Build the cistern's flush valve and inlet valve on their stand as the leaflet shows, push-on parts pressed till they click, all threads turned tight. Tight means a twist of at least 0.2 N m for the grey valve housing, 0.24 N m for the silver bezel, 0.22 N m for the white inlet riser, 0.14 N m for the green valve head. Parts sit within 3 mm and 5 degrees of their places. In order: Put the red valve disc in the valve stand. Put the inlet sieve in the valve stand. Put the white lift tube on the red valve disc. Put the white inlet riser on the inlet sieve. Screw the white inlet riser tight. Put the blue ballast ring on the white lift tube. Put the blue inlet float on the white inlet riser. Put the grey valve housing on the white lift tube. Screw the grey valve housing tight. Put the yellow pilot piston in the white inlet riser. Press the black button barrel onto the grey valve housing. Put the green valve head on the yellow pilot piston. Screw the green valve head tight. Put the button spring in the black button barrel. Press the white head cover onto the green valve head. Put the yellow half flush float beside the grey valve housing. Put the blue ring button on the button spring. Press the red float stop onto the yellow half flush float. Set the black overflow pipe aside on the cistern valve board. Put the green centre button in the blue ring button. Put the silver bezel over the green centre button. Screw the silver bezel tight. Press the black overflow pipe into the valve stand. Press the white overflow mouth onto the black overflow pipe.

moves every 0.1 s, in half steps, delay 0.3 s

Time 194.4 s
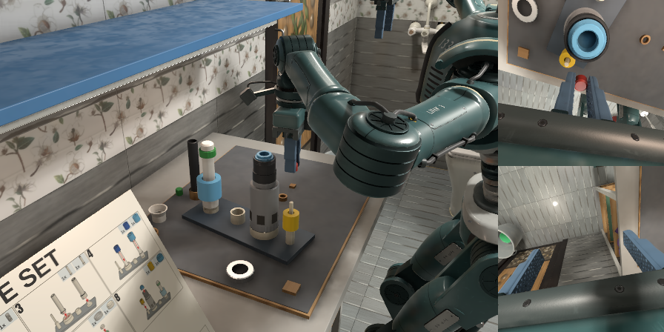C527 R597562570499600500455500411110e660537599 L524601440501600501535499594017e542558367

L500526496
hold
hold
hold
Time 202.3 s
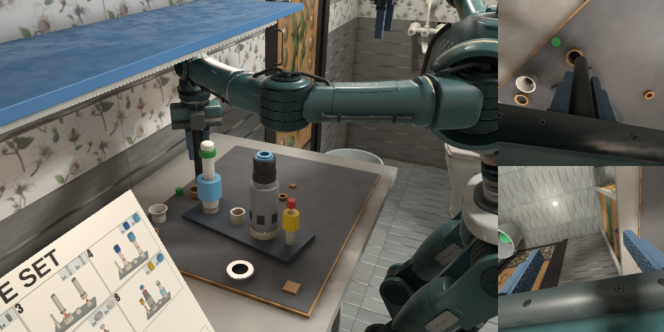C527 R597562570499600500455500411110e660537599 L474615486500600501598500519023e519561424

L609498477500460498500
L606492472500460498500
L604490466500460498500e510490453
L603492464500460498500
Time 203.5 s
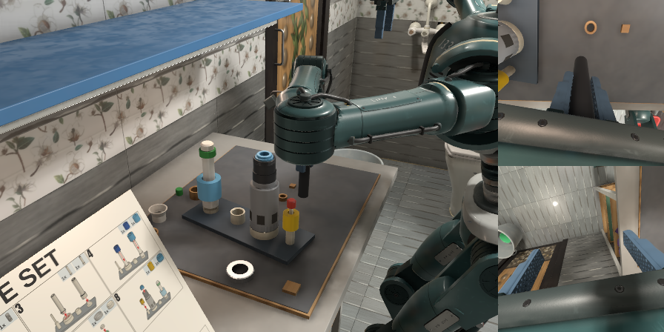C527 R597562570499600500455500411110e660537599 L535617471500600501561500579023e523562396

hold
hold
L500508500
L500516500
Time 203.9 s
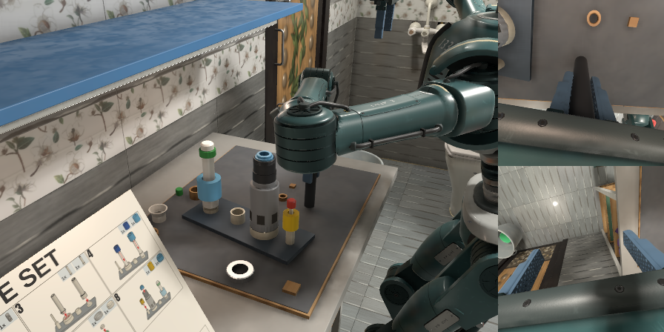C527 R597562570499600500455500411110e660537599 L538622470500600501558500582023e524565396

L500514500
hold
hold
hold
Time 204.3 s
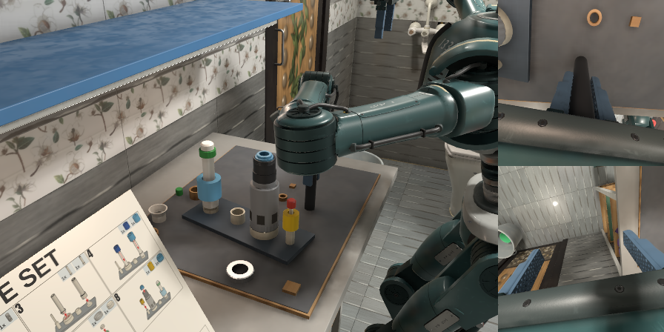C527 R597562570499600500455500411110e660537599 L538624470500600500558499582023e524566396

L500500500500500500511
hold
hold
hold
L489498507
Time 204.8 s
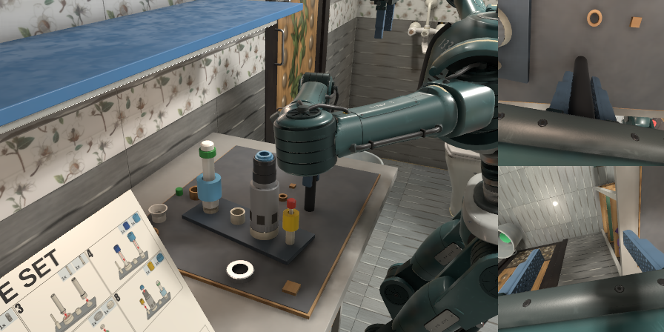C527 R597562570499600500455500411110e660537599 L538624470500600501558499582028e524566396

L472496520
L449492536500498502500
L426492548502492504500e487488539
L408494551505484508497
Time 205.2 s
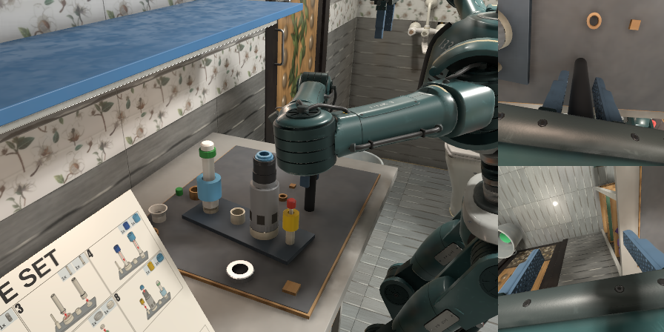C527 R597562570499600500455500411110e660537599 L536624471500600501558499582034e524566396

L397498548507476511500
L391502545509468515500
L389508537507462517500
L386514529508458519500
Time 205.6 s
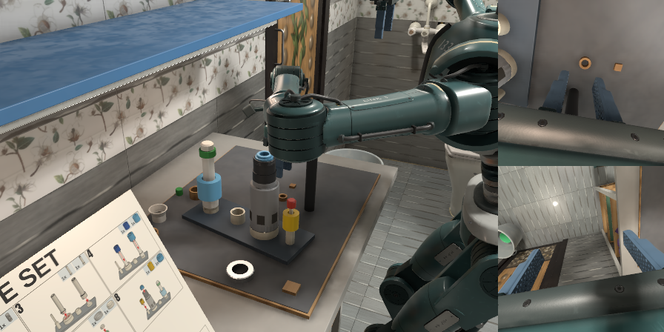C527 R597562570499600500455500411110e660537599 L520623481497600502551500586031e521564404

L383518523506456522500
L383522515504456522500
L384524507504456520500
L388528501501460518500
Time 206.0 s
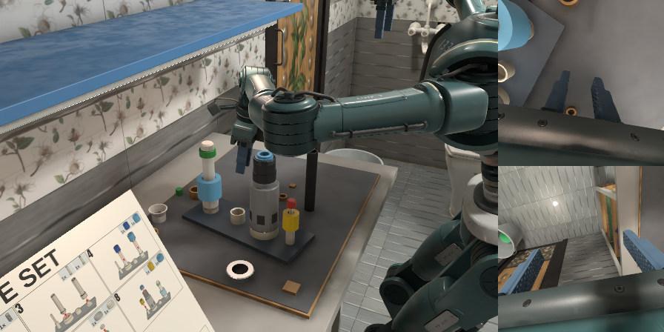C527 R597562570499600500455500411110e660537599 L496624489483599505525500597031e520565411

L389532495499464518500
L405530491499472514500
L429526490501482510500
L455516493500490506500
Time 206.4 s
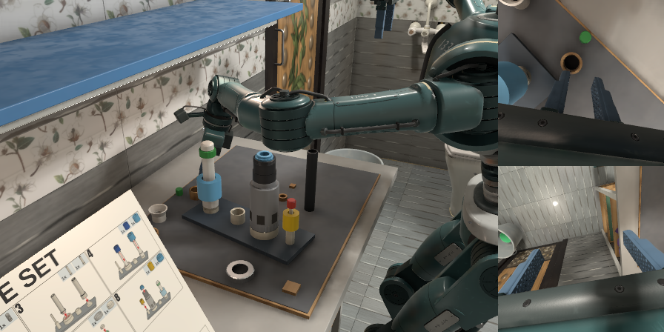C527 R597562570499600501455500411110e660537599 L472630490470596499495500600031e519568421

L480508496
L496502500500500502500
hold
hold
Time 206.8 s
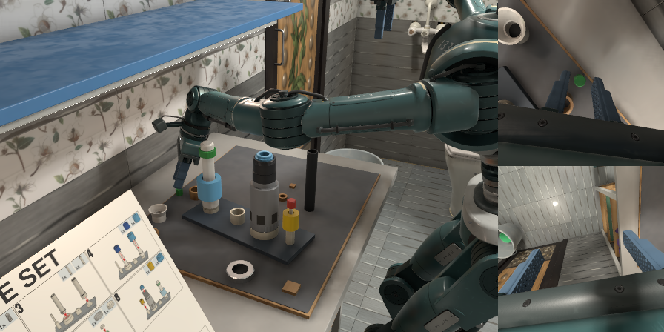C527 R597562570499600500455500411110e660537599 L459634489466594495483499599031e520571430

L502510500
L502520500
L502524502
L500518500
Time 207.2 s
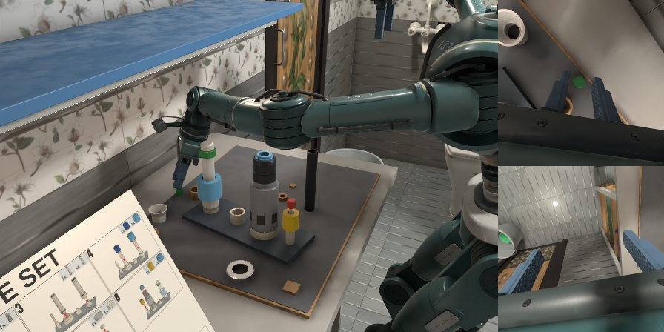C527 R597562570499600500455500411110e660537599 L458634489465593495483499599031e520571430

L500510500
hold
hold
L500500500500500502483
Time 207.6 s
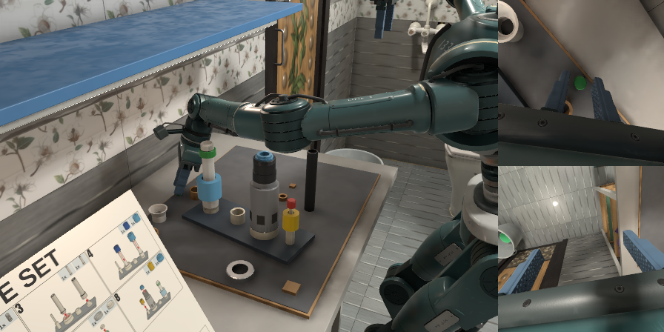C527 R597562570499600500455500411110e660537599 L459639489465593495483499599031e520573431

hold
hold
hold
hold
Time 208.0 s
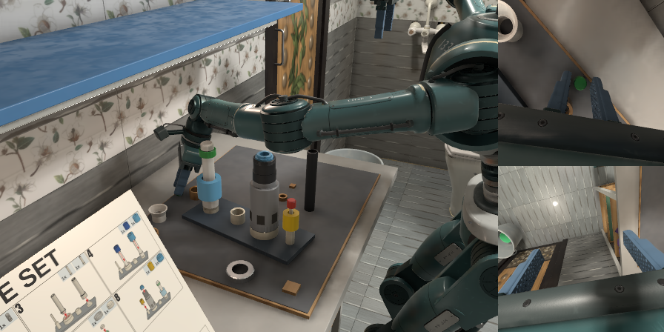C527 R597562570499600500455500411110e660537599 L459639489464593495483499599023e520573430

hold
L500480500500500498497
L504460500e496474494
L512452501
L524456502
